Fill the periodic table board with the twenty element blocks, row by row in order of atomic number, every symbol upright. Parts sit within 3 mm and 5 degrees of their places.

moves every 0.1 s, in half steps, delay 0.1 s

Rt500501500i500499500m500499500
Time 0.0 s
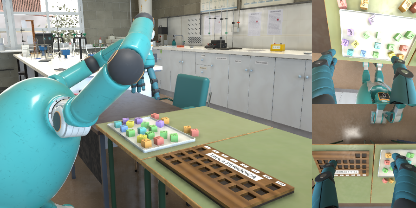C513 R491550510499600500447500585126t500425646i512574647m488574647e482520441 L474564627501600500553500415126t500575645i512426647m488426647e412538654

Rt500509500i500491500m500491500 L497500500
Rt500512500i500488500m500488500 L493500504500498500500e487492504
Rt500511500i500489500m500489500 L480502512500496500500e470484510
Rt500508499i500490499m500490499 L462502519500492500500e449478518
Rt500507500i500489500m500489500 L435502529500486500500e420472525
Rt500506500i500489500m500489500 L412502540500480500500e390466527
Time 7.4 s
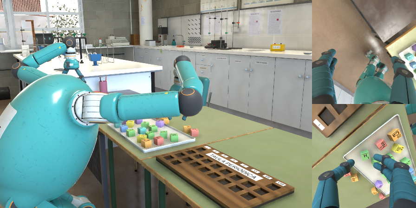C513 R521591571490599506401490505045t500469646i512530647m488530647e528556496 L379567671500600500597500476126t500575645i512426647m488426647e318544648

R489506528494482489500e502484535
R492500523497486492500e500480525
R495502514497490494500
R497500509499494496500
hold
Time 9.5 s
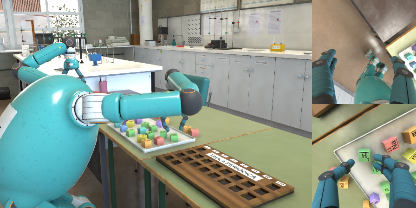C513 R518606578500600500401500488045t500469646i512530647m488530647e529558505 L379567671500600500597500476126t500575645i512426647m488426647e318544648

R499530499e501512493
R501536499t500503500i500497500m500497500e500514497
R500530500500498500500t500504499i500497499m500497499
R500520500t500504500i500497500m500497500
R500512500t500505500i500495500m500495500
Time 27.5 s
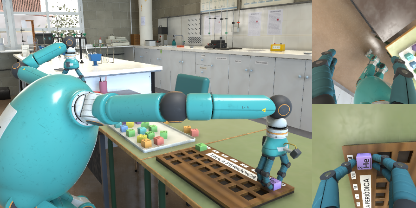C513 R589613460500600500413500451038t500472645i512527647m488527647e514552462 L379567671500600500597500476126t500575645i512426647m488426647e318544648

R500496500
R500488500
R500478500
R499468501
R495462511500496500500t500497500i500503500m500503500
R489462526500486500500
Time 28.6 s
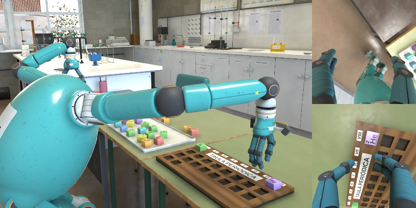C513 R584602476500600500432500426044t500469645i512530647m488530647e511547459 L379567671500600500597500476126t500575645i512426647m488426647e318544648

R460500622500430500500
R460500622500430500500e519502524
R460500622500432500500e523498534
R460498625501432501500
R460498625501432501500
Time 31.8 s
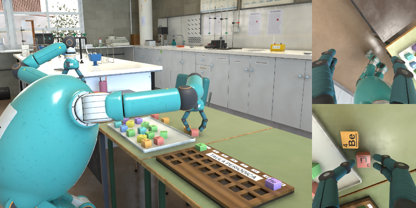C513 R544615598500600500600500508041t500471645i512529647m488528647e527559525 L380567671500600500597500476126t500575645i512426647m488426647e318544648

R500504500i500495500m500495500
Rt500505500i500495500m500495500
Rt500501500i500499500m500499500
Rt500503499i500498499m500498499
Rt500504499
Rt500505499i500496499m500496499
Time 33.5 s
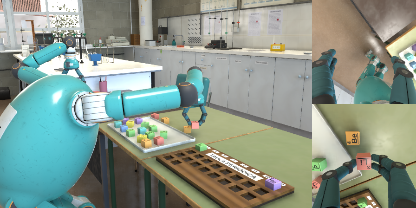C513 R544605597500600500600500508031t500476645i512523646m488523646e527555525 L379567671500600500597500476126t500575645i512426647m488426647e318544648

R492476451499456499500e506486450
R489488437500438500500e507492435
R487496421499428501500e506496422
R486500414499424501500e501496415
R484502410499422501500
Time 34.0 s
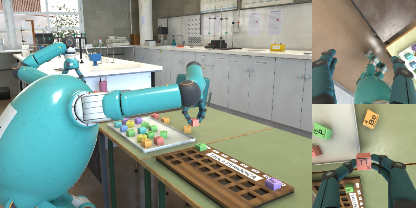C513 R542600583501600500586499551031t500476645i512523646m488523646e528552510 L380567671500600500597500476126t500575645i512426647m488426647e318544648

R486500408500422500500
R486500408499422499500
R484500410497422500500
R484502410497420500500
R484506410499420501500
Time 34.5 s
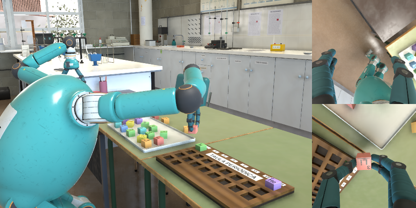C513 R537600558501600500530499595031t500476645i512523646m488523646e525552485 L379567671500600500597500476126t500575645i512426647m488426647e318544648

R486514414499422501500e459480416
R487520424497426500500
R490524438497440500500
R492526453499454501500
R495524473500472500500
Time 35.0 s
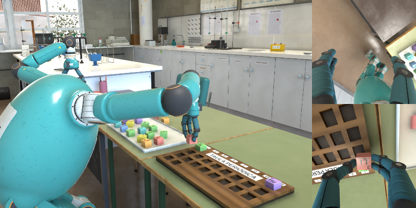C513 R534604537500600500463500593031t500476645i512523646m488523646e515548465 L379567671500600500597500476126t500575645i512426647m488426647e318544648

R498518487500488500500
R501512496
hold
R500502500
hold
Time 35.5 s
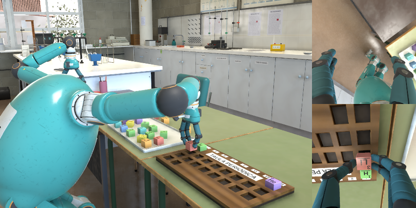C513 R533608533500600500451500587031t500476645i512523646m488523646e512547461 L379567671500600500597500476126t500575645i512426647m488426647e318544648

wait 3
R499502501500498500500t500508498i500495499m500495499
R497506503t500512496i500491498m500491498
R494508503t500513496i500490498m500490498
R496510501
R500510500i500490497m500490497
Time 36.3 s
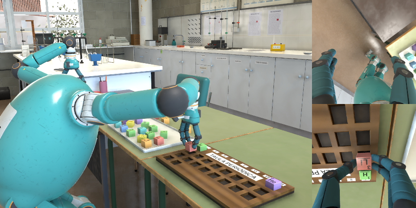C513 R532609533500600500451500587029t500477645i512523646m488523646e512548461 L380567671500600500597500476126t500575645i512426647m488426647e318544648

R500510500t500513496
R500508500
R500508500
R500508500t500509497i500493498m500493498
R500508500t500503499i500498499m500498499
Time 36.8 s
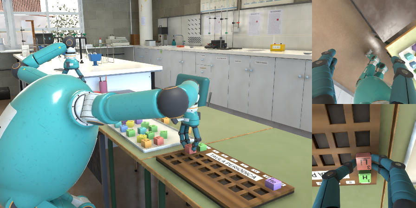C513 R532611533500600500451500587029t500477645i512523646m488523646e512548461 L379567671500600500597500476126t500575645i512426647m488426647e318544648

R500506500t500501500i500499500m500499500
R500504500t500501500i500499500m500499500
Ri500499500
Rt500506498i500496499m500496499
Rt500509497i500493498m500493498
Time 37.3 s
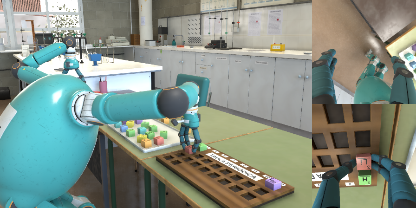C513 R532613533500600500451500587032t500475646i512524647m488524647e513548461 L379567671500600500597500476126t500575645i512426647m488426647e318544648

Rt500507498i500495499m500495499
Rt500501500i500499500m500499500
Rt500498500i500501500m500501500
Rt500496500i500503500m500503500
Rt500496500i500504500m500504500
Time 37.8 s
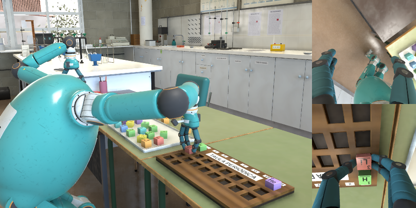C513 R532613533500600500451500587033t500475645i512524647m488524647e513548461 L379567671500600500597500476126t500575645i512426647m488426647e318544648

hold
hold
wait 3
R500498500
R500492500
R500482500
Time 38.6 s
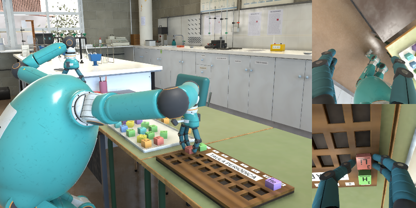C513 R532613533500600500451500587039t500472645i512528647m488528647e513548461 L379567671500600500597500476126t500575645i512426647m488426647e318544648

R501472501
R502466507500498500500t500497500i500503500m500503500
R500464523500492500500
R501466542500482500500i500502500
R503474569500470500500
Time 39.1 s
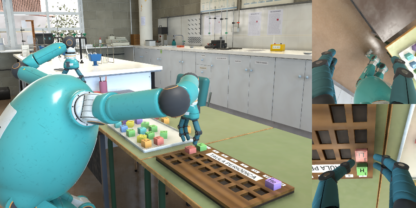C513 R532604537500600500447500585044t500469645i512530647m488530647e514548463 L379567671500600500597500476126t500575645i512426647m488426647e318544648

R504484596500460500500e551522591
R506494617499454499500e553524615
R506498629499450499500e546520631
R507500634500448500500
R505502636500448500500
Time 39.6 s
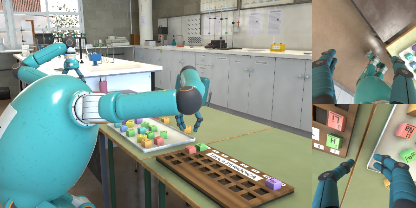C513 R534601566500600500418500557045t500469645i512530647m488531647e526553489 L380567671500600500597500476126t500575645i512426647m488426647e318544648

R504508634500448500500
R506514631501448499500
R506516620501450499500
R505518602501454499500
R504514573501466499500
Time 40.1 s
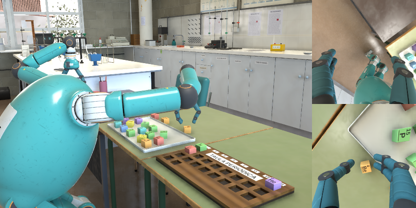C513 R536604600499600499401499513045t500469645i512530647m488531647e527558525 L380567671500600500597500476126t500575645i512426647m488426647e318544648

R504512548501478499500
R503506525
R502504510501496499500
hold
R500502500
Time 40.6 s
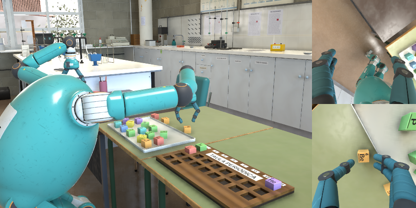C513 R536607609500600500400500498045t500469645i512530647m488531647e524559537 L380567671500600500597500476126t500575645i512426647m488426647e318544648

hold
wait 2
R501512501
R503524503e500506500
R503536503e500512497
R501538501t500503500i500497500m500496500e501516499
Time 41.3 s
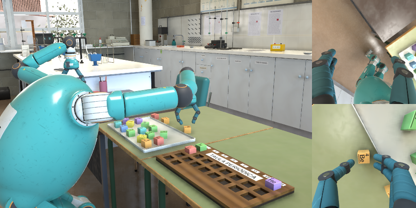C513 R537609610500600500400500498045t500469645i512530647m488531647e524560537 L379567671500600500597500476126t500575645i512426647m488426647e318544648

R499534501i500497499m500497499
R500524500i500496500m500496500
R501512501t500505500i500495500m500495500
Rt500505500
Rt500505500i500495500m500495500
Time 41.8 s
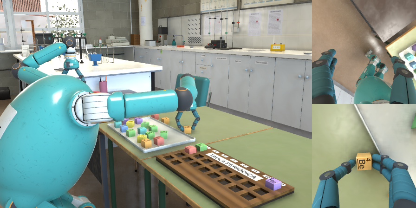C513 R537617610500600500400500498037t500472645i512526647m488527647e524563537 L379567671500600500597500476126t500575645i512426647m488426647e318544648

Rt500501500i500499500m500499500
Rt500504499i500497499m500497499
hold
Rt500505499i500496499m500496499
R500498500
R500496500
R500494500
R500488500
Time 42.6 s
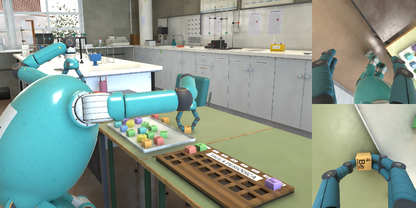C513 R537617610500600500400500498031t500476646i512523646m488524647e524563537 L379567671500600500597500476126t500575645i512426647m488426647e318544648

R500480500
R500470500
R499464499
R499458496500502500500
R498456493500504500500
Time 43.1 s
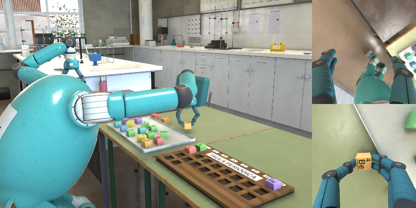C513 R537610610500600500400500498031t500476646i512523646m488524647e524560537 L379567671500600500597500476126t500575645i512426647m488426647e318544648

R498458482500514500500
R501464465500530500500
R503476442500552500500e516486440
R504488424501570501500e520494422
R504496407501582501500e518498404
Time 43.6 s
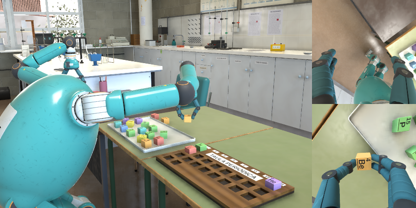C513 R537600602501600500402500521031t500476646i512523646m488524647e526555529 L379567671500600500597500476126t500575645i512426647m488426647e318544648

R503502397499588501500e514500402
R504500395499590501500e505494394
R502502394500590503500
R504496395501590501500
R502504394499590501500
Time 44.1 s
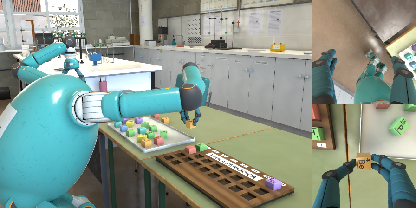C513 R537599575501600501447500585031t500476646i512523646m488524647e528554502 L380567671500600500597500476126t500575645i512426647m488426647e318544648

R502500394499592501500
R502500394500592503500
R504502392501590501500
R504506395500590500500
R503512400499588501500
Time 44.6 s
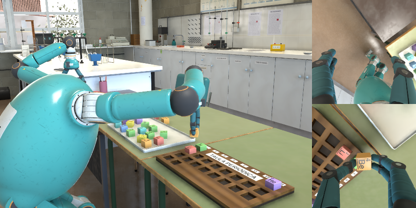C513 R538600546500600501529499596031t500476646i512523646m488524647e520550474 L380567671500600500597500476126t500575645i512426647m488426647e318544648

R503520408500584503500
R502526426501570501500
R502526446500552500500
R502522469499530501500
R501518484499514501500
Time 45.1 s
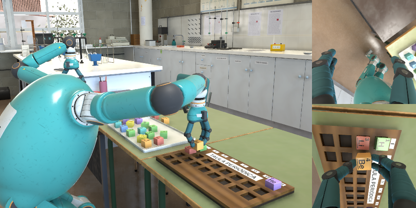C513 R538605524500600500583500555031t500476646i512523646m488523647e507544456 L379567671500600500597500476126t500575645i512426647m488426647e318544648

R501512496
hold
R500502500
hold
hold
R500500500501500499500
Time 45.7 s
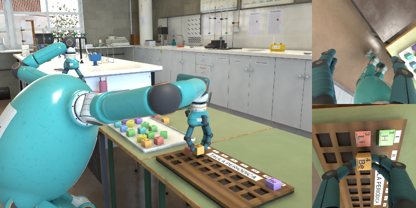C513 R539608522499600500587501550031t500476646i512523646m488523647e506544455 L379567671500600500597500476126t500575645i512426647m488426647e318544648

hold
hold
Rt500506498i500496499m500496499
R501504501t500510496i500492498m500492498
R501506501500502500500t500513495i500490497m500490497
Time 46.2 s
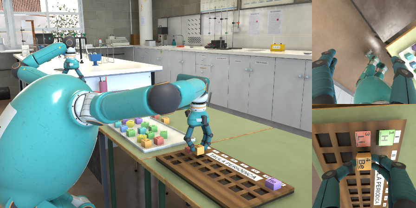C513 R539608522500600500587500550031t500476645i512523646m488523647e506544455 L380567671500600500597500476126t500575645i512426647m488426647e318544648

R500508500
R500508500t500512496
R500510500
R500510500
R500508500
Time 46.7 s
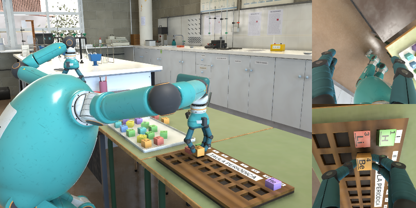C513 R539610522500600500587500549029t500477645i512523646m488523646e506544455 L379567671500600500597500476126t500575645i512426647m488426647e318544648

R500508500
R500508500
R500508500
R500508500
R500506500
